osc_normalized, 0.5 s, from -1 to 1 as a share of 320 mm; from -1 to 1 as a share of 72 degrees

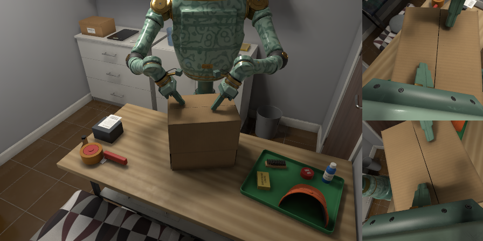R 470 -124 291, -1 56 -83, 100 2 0, 0. L 513 16 291, 17 -54 -82, -98 -4 -18, 0. Base. Camera 1455 -67 919, -80 -5 -60, -5 100 -2

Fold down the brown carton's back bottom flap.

[0.000, 0.000, 0.000, 0.000, 0.000, 0.000, 1.00, 0.002, 0.000, -0.003, -0.013, 0.027, 0.025, 1.00, 0.000, 0.000, 0.000]
